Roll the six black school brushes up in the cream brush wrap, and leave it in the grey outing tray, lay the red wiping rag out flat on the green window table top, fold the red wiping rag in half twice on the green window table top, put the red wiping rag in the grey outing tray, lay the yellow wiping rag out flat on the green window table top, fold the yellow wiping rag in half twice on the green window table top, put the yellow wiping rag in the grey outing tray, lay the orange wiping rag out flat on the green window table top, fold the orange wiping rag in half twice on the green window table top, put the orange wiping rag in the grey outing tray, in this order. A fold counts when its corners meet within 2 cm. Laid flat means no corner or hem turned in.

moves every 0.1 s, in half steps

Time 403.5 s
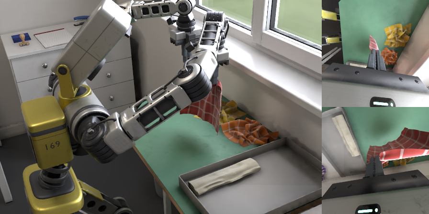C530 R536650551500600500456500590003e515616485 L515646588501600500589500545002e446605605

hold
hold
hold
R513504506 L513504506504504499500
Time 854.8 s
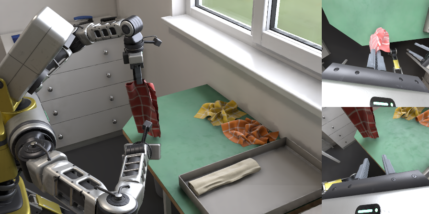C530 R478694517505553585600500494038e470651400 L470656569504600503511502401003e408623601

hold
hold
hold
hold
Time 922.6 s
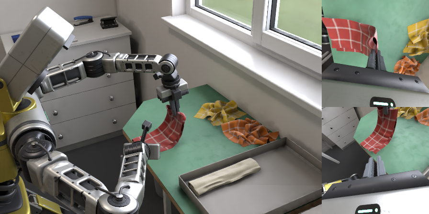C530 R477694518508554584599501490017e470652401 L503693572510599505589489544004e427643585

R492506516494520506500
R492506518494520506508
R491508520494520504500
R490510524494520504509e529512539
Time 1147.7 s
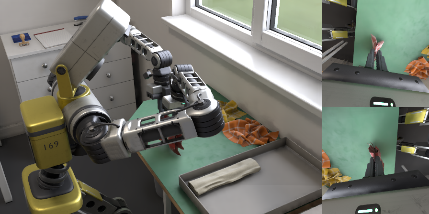C530 R502687539486599506414491450003e522631465 L490687558498599485586509550008e444621619

R459496484495506509500 L462496487495506509500e491502508
R461496485497506509500 L464498488495506509500e494502506
R462498487497504509500 L466498488495506509500
R464500488495504509500 L468498489495506509500
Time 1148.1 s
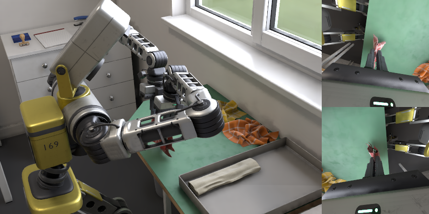C530 R493686536480598504413484454003e522631464 L483686555491598482587516546008e443621621

R468500489495504509500e496486499 L472500490495504509500
R468500489495506509500e491468497 L472500490497504509500
R470500490495506509500e488462498 L472500490497504509500
R470500490497504509500e487466500 L472500490495506509500
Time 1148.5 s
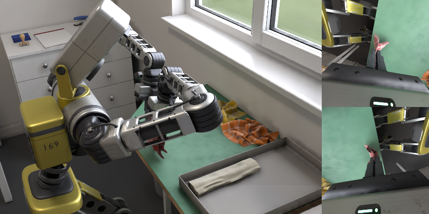C530 R486687534474597501412477458003e521626464 L476686553484597479588523542004e442622622

R470500490497504509500e486466497 L473502493496506507500
R468500489497504509500e485466499 L473502493497504509500
R468500489495504509500e489472502 L473502491497504509490
R470502490495506509500e490478503 L473502491497504509500
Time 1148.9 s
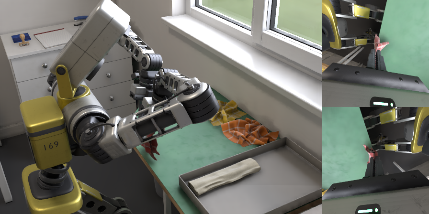C530 R480687531468595499413470461003e518619464 L471686551478595477587530539003e442623622

R473502491497506509500e489480501 L473502491495504509500
R483500494 L485500495
R494500498499500502500 L494500498499502502500
hold
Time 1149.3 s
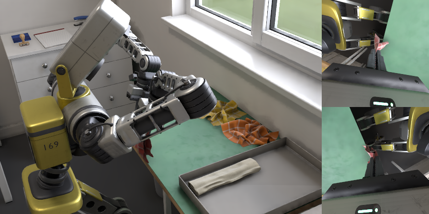C530 R476687530464593499413466464003e516616464 L467686550474593476587534536003e442624623

hold
hold
hold
hold
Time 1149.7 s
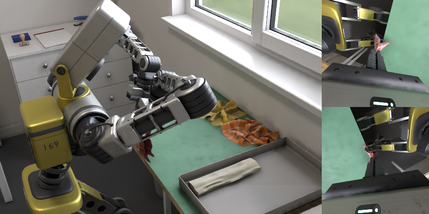C530 R476687530464593499413466464003e516616464 L467686550473593476587534536003e442624623

hold
hold
hold
hold
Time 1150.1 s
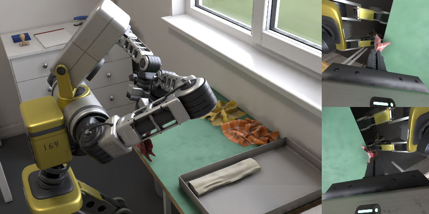C530 R476687530464593499413466464003e516616464 L467687550473593476587534536003e442624623

hold
hold
hold
hold
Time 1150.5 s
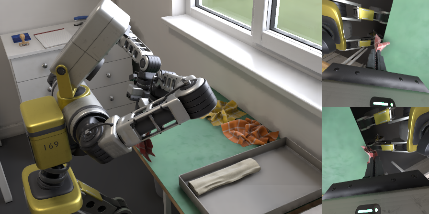C530 R476687530464593499413466464003e516616464 L467687550473593476587534536003e442624623

hold
hold
hold
hold
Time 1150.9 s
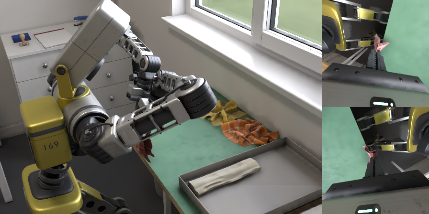C530 R476687530464593499413466464003e516616464 L467687550473593476587534536003e442624623

hold
hold
hold
hold
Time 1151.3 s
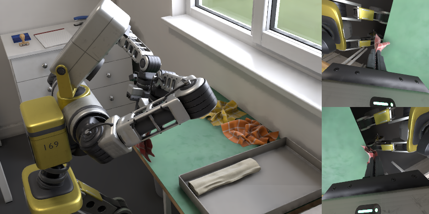C530 R476687530464593499413466464003e516616464 L467687550473593476587534536003e442624623

hold
hold
hold
hold
hold
